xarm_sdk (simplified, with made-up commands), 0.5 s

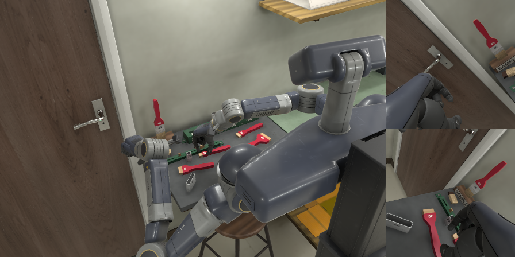R 501 126 106, -2 5 -100, 84 54 1, 16, tips 15 25 124, 15 68 125, 7 43 74, -10 41 66, -21 39 59. L 508 381 180, 33 14 -93, -93 -11 -35, 16, tips 15 -25 124, 15 -69 125, 7 -43 74, -10 -40 66, -21 -39 59. Base. Camera -401 527 959, 74 -30 -60, -42 -90 -7
right.set_servo_cartesian([501.1, 126.0, 106.4, 179.7, -3.0, 122.4])
right.set_gripper_position(140)
right.move_thumb(14.7, 25.0, 124.2)
right.move_index(15.2, 68.2, 125.3)
right.move_middle(6.7, 43.3, 74.3)
right.move_ring(-10.0, 40.7, 65.6)
right.move_little(-21.3, 38.6, 59.2)
left.set_servo_cartesian([508.1, 381.2, 180.2, -159.7, 5.5, -81.5])
left.set_gripper_position(138)
left.move_thumb(14.9, -25.3, 124.2)
left.move_index(15.0, -68.7, 125.0)
left.move_middle(6.6, -43.1, 73.8)
left.move_ring(-9.8, -40.4, 65.9)
left.move_little(-21.3, -38.5, 59.1)
base.move(0.0, 0.0, 0.0)

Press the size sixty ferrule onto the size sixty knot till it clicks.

right.set_servo_cartesian([447.8, 209.2, 76.6, 179.8, -0.1, 132.3])
right.set_gripper_position(137)
right.move_thumb(14.8, 24.7, 124.2)
right.move_index(14.7, 67.8, 125.3)
right.move_ring(-10.0, 40.7, 65.8)
right.move_little(-20.9, 38.4, 58.7)
left.set_servo_cartesian([508.2, 381.0, 180.3, -159.7, 5.5, -81.5])
left.set_gripper_position(130)
left.move_thumb(14.8, -25.4, 124.2)
left.move_index(14.8, -68.2, 124.9)
left.move_middle(6.5, -43.2, 74.1)
left.move_ring(-9.9, -40.4, 66.1)
left.move_little(-21.0, -38.6, 59.1)
